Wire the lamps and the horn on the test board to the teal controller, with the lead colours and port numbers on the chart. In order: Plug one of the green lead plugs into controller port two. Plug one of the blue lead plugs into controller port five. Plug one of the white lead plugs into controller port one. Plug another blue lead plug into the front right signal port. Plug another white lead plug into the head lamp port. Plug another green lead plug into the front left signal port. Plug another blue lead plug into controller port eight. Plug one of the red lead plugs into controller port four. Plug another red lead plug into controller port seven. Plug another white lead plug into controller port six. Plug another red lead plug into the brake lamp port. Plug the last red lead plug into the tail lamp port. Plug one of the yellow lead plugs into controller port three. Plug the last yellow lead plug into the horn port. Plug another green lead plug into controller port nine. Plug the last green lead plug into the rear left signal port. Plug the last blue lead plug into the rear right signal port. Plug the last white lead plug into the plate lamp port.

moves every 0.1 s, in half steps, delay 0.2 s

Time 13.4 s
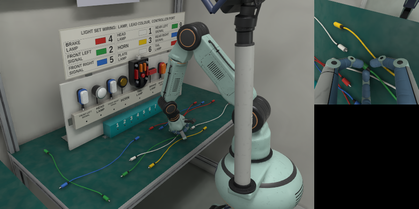C526 R534691552538586534435551444018t500484632i516508633m484507633e532555516

hold
hold
hold
R500508503
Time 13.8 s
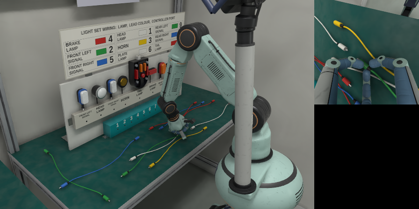C526 R534692553538586534435551444014t500484631i514506631m487507631e532555517

hold
R502504501
R503494503
R503474503
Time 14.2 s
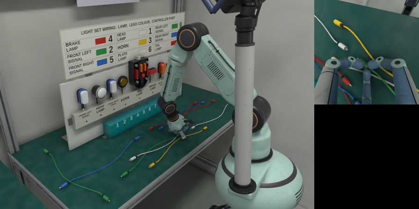C526 R534692553538586534435551444011t500485630i511505630m488507631e532555517

R502456501t500502500i498500499m502499499
R500468497t500502499i497499499m503498499
R498490499t500503499i496499498m504498498
Rt500503499i495498498m505497498
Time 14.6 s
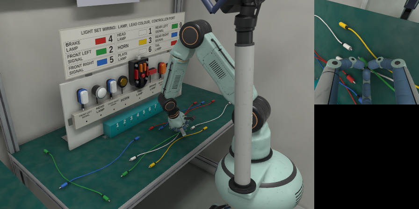C526 R534686554539586534435551444009t500486631i511505630m489506630e535551515

Rt500503499i494498497m506497497
Rt500503499i493497497m507497497
Rt500504499i492497496m507497496
Rt500503499m508497495
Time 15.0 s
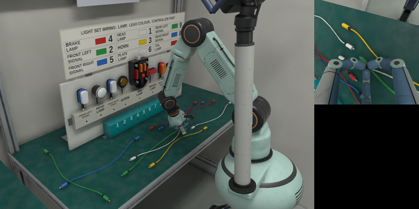C526 R534685554539586534435551444006t500489630i510505631m490505631e536550514

Rt500503499i492497495m508497495
hold
hold
R496490499502498501500t500502500
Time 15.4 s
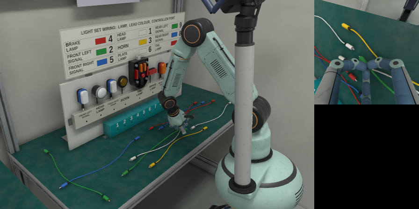C526 R534685554539586534435551444003t500492629i510504631m490504631e536550514

R490478500503496503500m509497494
R480470496505486504500t500502500i491497494
R467464493506472502500i491496494m509496494
R456466490507458498500
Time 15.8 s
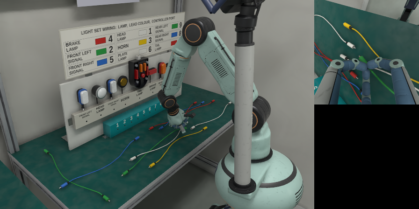C526 R533683554537586535435551444002t500493629i509504632m490504632e537549513

R451470490508448496500
R448476491508444494500t500503499
R445480491508444494500
R445486491509444492500
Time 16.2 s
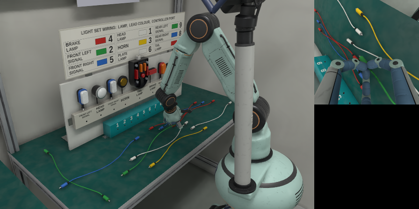C526 R524675552525583549455555430002t500493629i509504632m490504632e540544506

R445490491509444492500
R444494492510444490500
R441496493512444492500
R438502493512444492500
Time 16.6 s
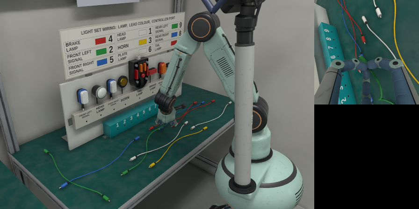C526 R512672551509579560486561422002t500493629i509504632m490504632e539542501

R435506493510444490500
R431512495510444490500
R427516497512444492500
R422524500512446495500
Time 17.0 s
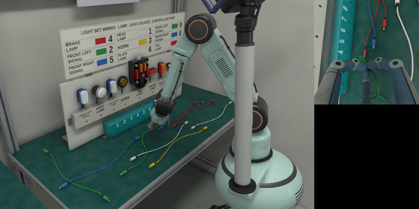C526 R497672549485574566528567432002t500493629i509504632m490504632e536544500

R417532504512450495500
R423536509511460496500
R433534515507474501500
R450526516503488503500
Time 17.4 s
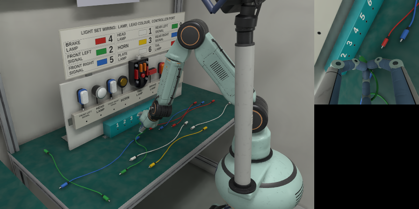C526 R479677549463569562556570455002t500493629i509504632m490504632e529551503

R469518516
R484510510500500503500
R495504503
hold
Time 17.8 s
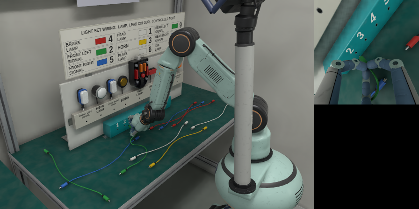C526 R467683552456567559561571465002t500493629i509504632m490504632e523558507

hold
hold
R497502503500498503500
R492502506499494504500
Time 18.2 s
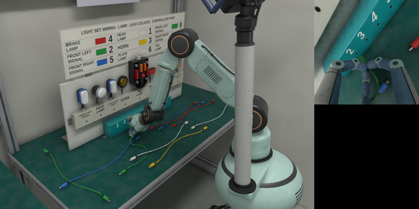C526 R466683552455567559560572465002t500493629i509504632m490504632e522559507

R491502508498492506500
R494502508498494506500
R492502506497496503500
R492500506
